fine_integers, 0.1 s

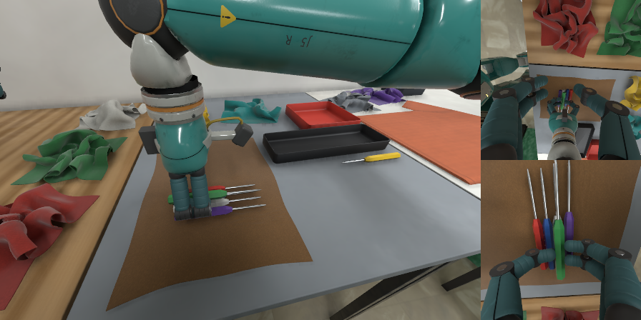R 383 10 25, -1 -1 -100, -100 4 1, 11, tips 0 -15 129, 12 13 130, -12 12 130. L 370 172 210, -1 0 -100, 100 0 -1, 39, tips 0 29 145, 12 -28 146, -12 -28 146. Base. Head -12 38. Camera 193 -18 248, 77 -17 -61, -21 -98 0
38326,984,2467,21704,-22569,-34,1074,0,-1541,12854,1151,1270,13013,-1152,1216,12983,36972,17154,20971,-22200,-22137,140,3913,0,2858,14515,1152,-2764,14625,-1152,-2764,14625,0,0,0,-2107,6608

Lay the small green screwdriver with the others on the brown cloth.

38350,1091,1567,21754,-22621,-110,0,0,-1322,12747,1151,1064,12880,-1152,1021,12897,36968,17142,20975,-22202,-22139,143,3954,0,2875,14518,1152,-2802,14633,-1152,-2802,14632,-5,14,0,-2115,6604
